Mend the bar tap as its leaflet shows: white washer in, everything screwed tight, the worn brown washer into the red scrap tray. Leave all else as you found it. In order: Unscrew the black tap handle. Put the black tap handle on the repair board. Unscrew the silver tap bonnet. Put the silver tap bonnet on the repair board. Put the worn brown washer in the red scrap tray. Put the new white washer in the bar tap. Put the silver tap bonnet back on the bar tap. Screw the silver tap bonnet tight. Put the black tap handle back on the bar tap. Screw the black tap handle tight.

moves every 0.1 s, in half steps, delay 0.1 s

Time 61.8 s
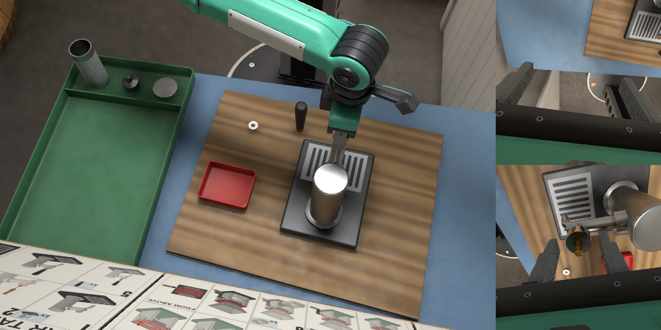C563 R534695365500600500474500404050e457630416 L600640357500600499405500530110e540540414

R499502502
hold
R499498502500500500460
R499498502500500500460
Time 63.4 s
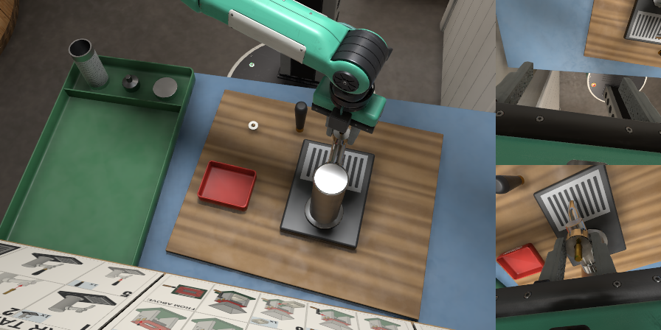C563 R534696364500600500596500473031e457626415 L600640357500600499405500530110e540540414

R499498504498386501500
R497498505498386501500
R497498505500386500500
R497498505500386500500
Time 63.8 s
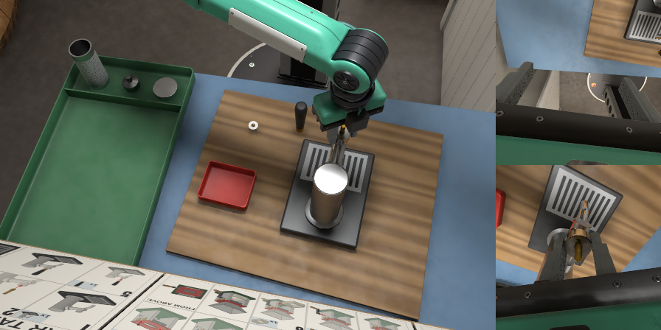C563 R534696364500600500586500552031e457624415 L600640357500600499405500530110e540540414

R497498505500386500500
R497498505500386500500
R497498505500384500500
R497498505498384501500
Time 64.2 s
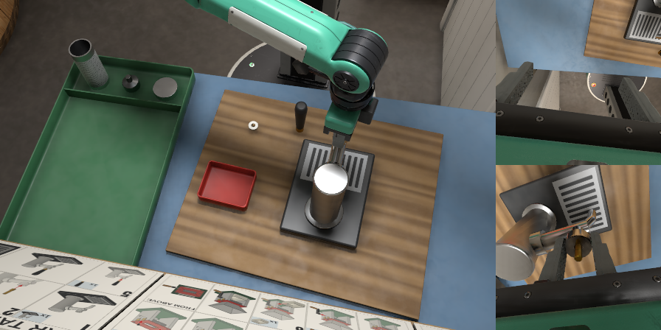C563 R534696364500600500520500598031e457623415 L601640357500600499405500530110e540540414

R497498505498386501500
R497498503498386501500
R497498503498386501500
R497498503498386501500
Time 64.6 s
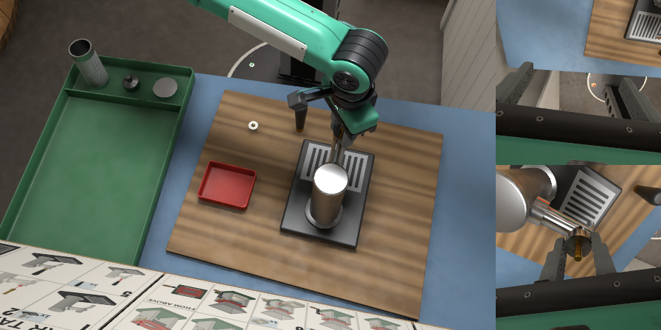C563 R534696364500600501441500581031e457622415 L600640357500600499405500530110e540540414

R497498503498386501500
R499498502498386501500
R499498502498386501500
R499498502500384500500
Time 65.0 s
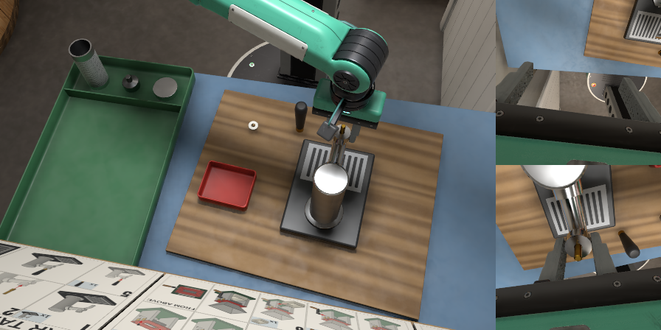C563 R534696364500600500401500512031e457621415 L600640357500600499405500530110e540540414

R499498502500384500500
R499498502500386500500
R499498502500412500500
R499498502500454500500
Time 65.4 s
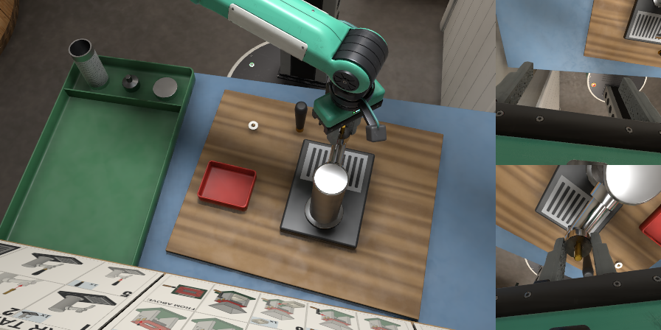C563 R534696364500600500424500435031e457620415 L600640357500600499405500530110e540540414

hold
hold
hold
R499498502500500500514
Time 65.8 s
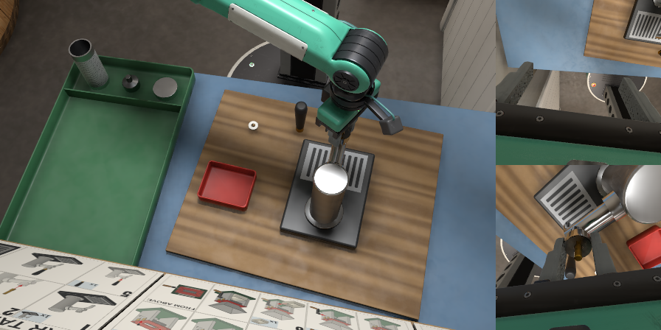C563 R534696364500600500432500427031e457620415 L600640357500600499405500530110e540540414

hold
hold
hold
R499498504499524498500
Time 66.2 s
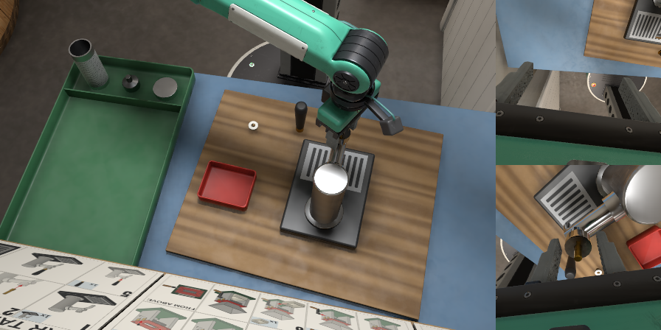C563 R534696364500600500432500427045e458620415 L600640357500600499405500530110e540540414

R499498504499564498500
R499498502500594500500
R499496502500604500500
R499496502500606500500
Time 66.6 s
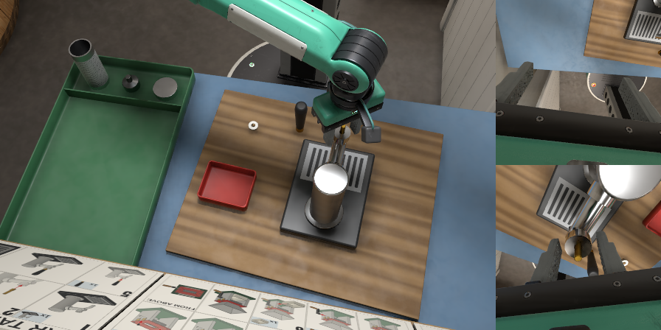C563 R534696364500600500403500477045e457621415 L600640357500600499405500530110e540540414

R499498502500606500500
R499498502500606500500
R499498504500606500500
R499498504500606500500
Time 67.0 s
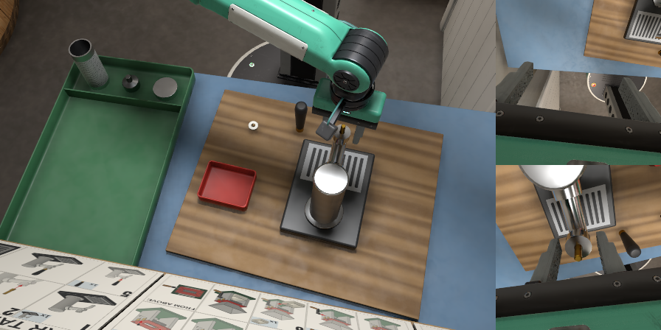C563 R534696364500600500414500551045e457621415 L600640357500600499405500530110e540540414

R499498502500606500500e502512501
R499496502499606498500
R497498503499606498500
R497498503500606500500
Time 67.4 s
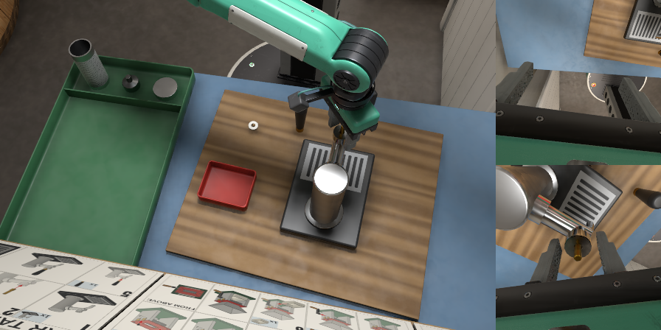C563 R534696364500600500473500596045e457622415 L600640357500600499405500530110e540540414

R499498502500606500500
R501498502500606500500
R499498504500606500500
R499498504500606500500
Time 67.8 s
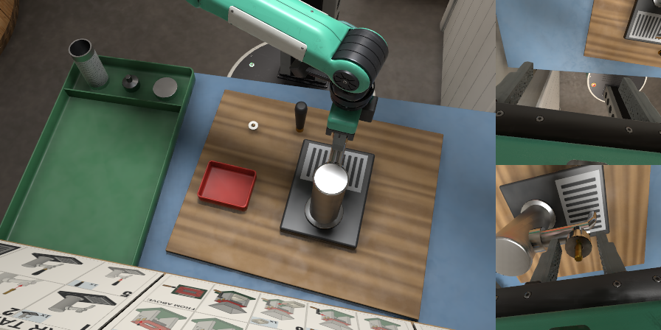C563 R534696364500600500548500588045e457623415 L600640357500600499405500530110e540540414

R499498502500606500500
R499498502500606500500
R499498502500606500500
R497498503500606500500
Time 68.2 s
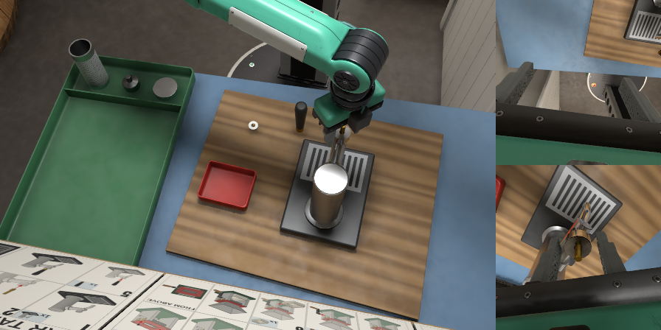C563 R534696364500600500595500530045e457624415 L600640357500600499405500530110e540540414

R497498503500606500500
R499498502500606500500e501514504
R499498502500606500500
R499498502500584500500
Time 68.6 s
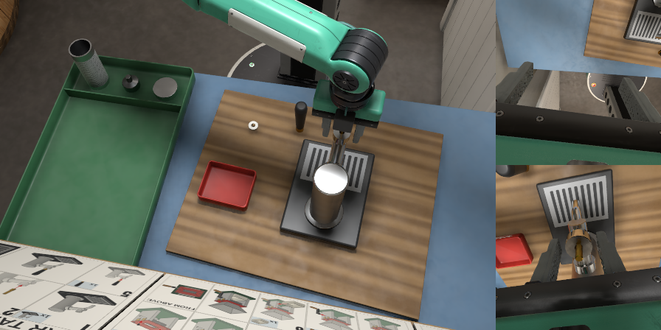C563 R534696364500600501589500455045e457626415 L600640357500600499405500530110e540540414

R499498502498542501500
hold
R499498504500500500500
R499498504500500500460
